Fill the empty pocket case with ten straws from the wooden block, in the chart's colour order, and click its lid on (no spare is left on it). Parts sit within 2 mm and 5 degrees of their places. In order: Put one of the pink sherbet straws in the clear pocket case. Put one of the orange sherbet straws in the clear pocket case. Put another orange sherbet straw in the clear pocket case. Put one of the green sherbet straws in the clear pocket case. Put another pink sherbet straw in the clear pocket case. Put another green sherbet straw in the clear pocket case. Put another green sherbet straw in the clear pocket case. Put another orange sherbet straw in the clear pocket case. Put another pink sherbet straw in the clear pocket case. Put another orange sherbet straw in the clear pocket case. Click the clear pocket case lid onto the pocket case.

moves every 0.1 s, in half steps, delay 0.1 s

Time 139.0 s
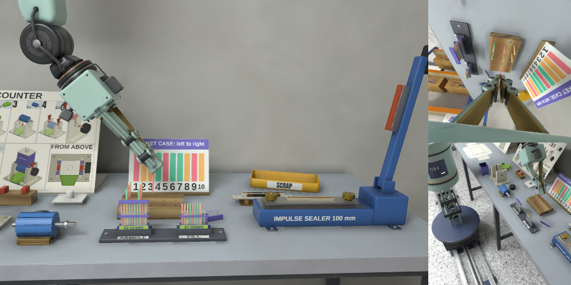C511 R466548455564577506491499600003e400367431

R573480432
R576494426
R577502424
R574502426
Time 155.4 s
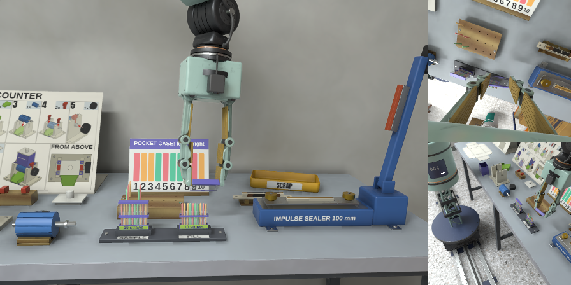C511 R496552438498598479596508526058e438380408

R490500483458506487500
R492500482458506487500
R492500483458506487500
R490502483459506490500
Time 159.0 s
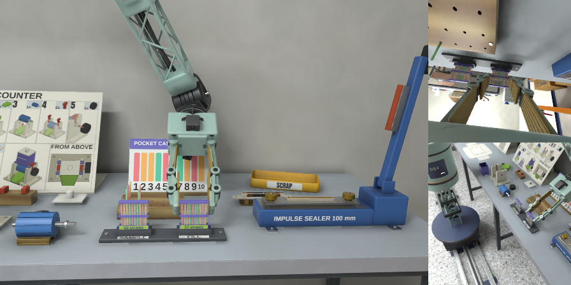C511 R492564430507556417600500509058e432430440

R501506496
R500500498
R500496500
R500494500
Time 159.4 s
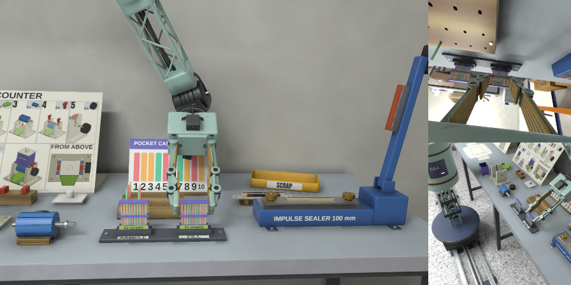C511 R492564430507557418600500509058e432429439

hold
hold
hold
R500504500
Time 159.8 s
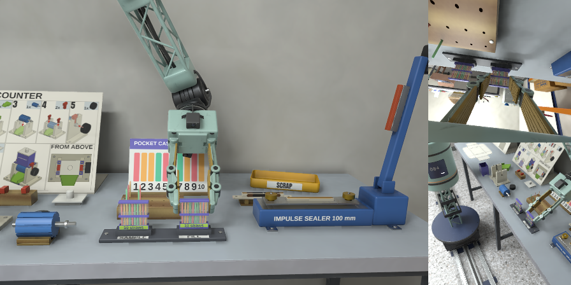C511 R492563430507557418600500509058e432428439

R500506500500500500516
hold
hold
R500500502
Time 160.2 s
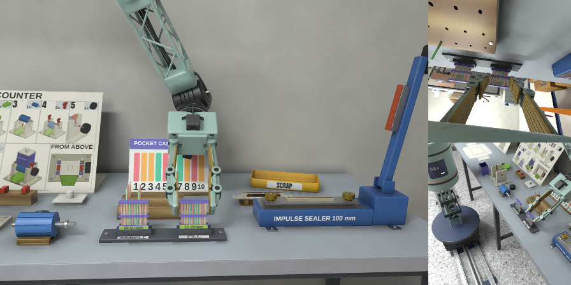C511 R492564430507557418600500509068e432429439

R500498502
R500486500
R500468500
R500442506
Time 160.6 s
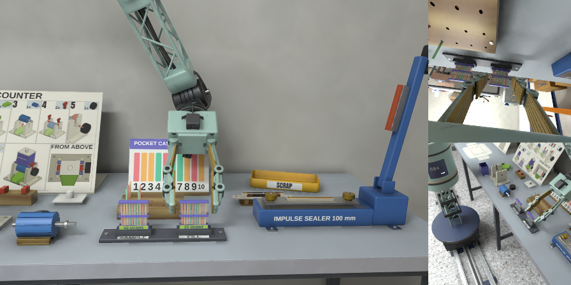C511 R492563430507557418600500509074e432428439

R499426512
R499426514
R499440514
R499458512
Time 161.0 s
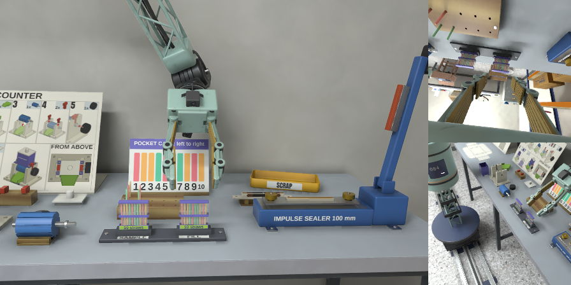C511 R491549432508558419600500509074e430417438

R500474510
R499490504
R500498500
hold
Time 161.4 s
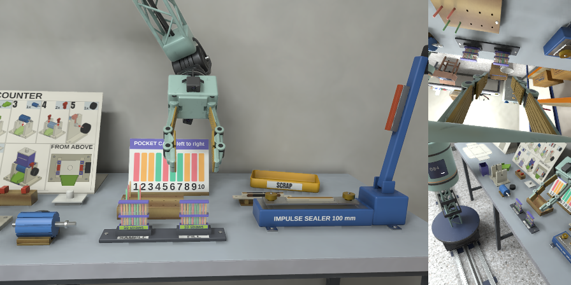C511 R491542434508558419600500509074e428413437

hold
hold
hold
hold
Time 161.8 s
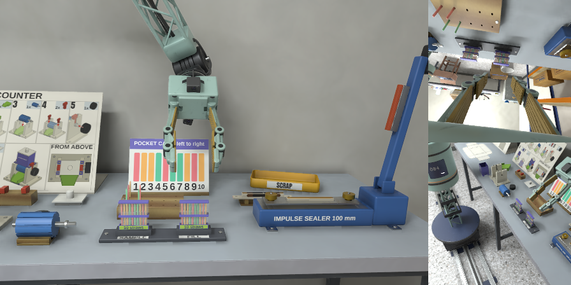C511 R491542434507557418600500509074e429414438

hold
hold
hold
hold
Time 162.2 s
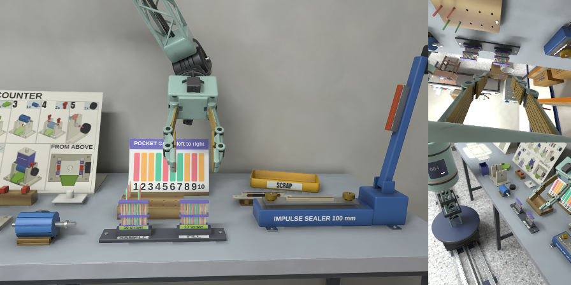C511 R491542434507557418600500509074e429414438

hold
hold
hold
hold
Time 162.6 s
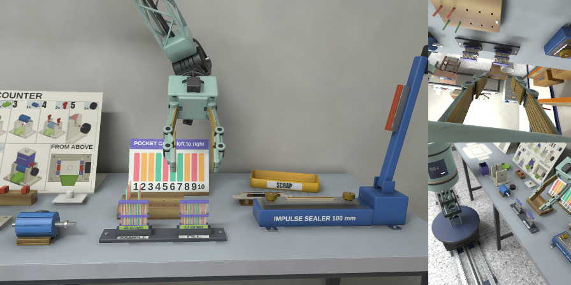C511 R491542434507557418600500509074e429414438

done
